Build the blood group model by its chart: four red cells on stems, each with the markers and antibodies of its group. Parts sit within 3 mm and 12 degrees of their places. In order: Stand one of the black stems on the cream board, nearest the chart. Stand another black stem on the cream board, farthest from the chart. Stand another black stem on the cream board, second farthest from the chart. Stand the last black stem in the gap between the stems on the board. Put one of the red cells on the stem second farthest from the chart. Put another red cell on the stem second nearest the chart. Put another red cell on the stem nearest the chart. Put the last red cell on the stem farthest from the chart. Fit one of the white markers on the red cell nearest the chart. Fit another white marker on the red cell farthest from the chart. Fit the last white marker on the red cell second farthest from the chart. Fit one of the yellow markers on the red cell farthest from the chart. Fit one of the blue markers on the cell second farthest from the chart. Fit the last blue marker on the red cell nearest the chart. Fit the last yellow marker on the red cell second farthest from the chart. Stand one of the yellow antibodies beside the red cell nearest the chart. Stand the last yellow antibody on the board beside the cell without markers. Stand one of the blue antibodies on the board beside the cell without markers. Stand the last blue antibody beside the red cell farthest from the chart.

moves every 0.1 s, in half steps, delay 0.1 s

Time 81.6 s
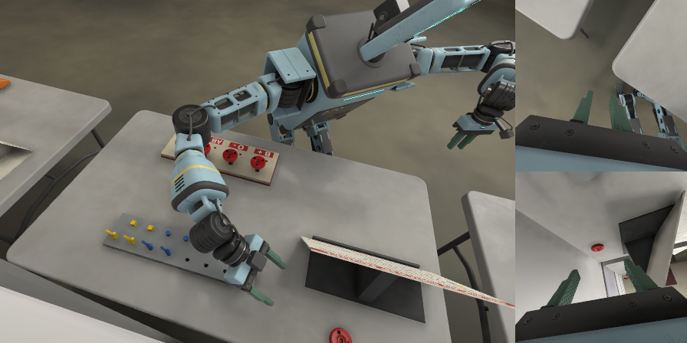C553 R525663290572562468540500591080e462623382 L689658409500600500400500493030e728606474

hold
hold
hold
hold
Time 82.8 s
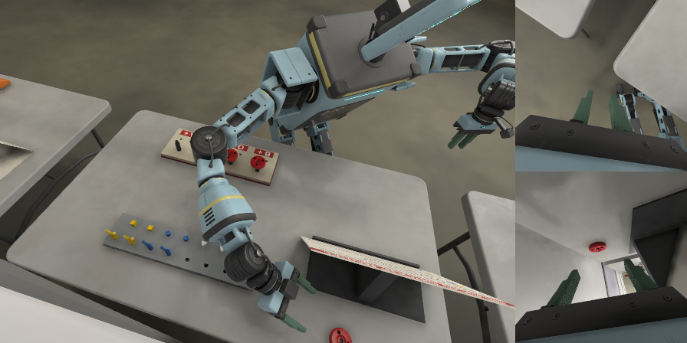C553 R547676277575557466542500591080e476629368 L689658410500600500400500493030e728606475

R582554450497504495500
R572546456497504497500
R551532468497502497500
R529518482
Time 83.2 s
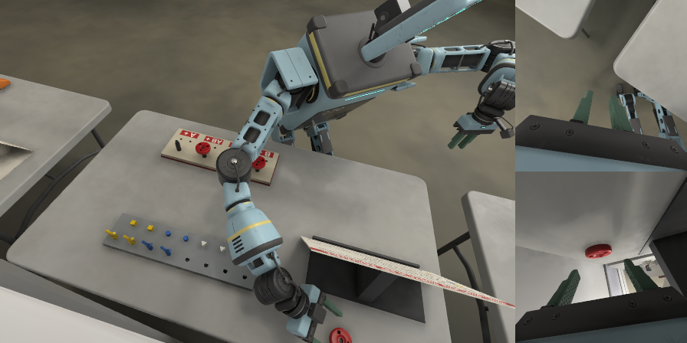C553 R564687267576554463544500590080e493638358 L689658410500600500400500493030e728606475

R513508492
hold
hold
hold
hold
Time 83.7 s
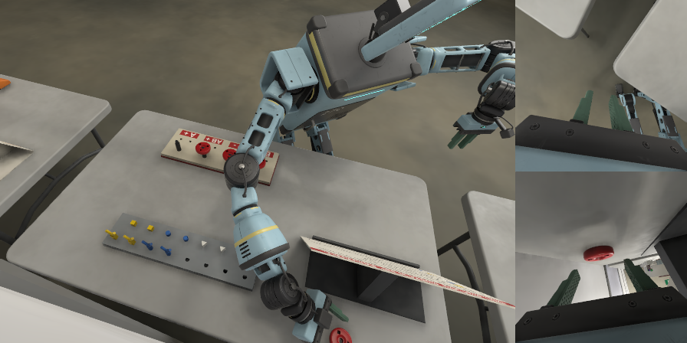C553 R566689265576553463544500590080e498640356 L689658410500600500400500493030e728606475

hold
R498498499
hold
R498500499
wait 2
R504508499
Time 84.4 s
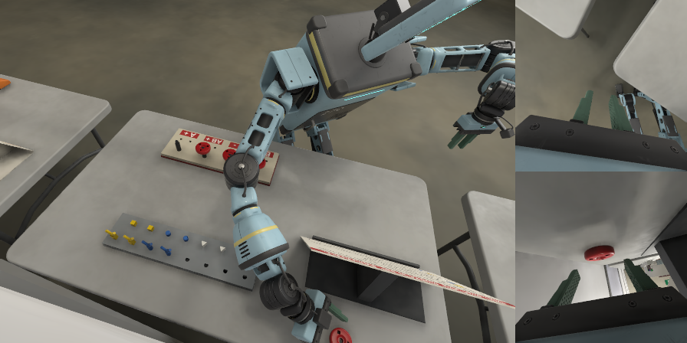C553 R566689265576553463544500590080e498640356 L689658410500600500400500493030e728606475

R509516497
R516526495
R517530493
R516528495
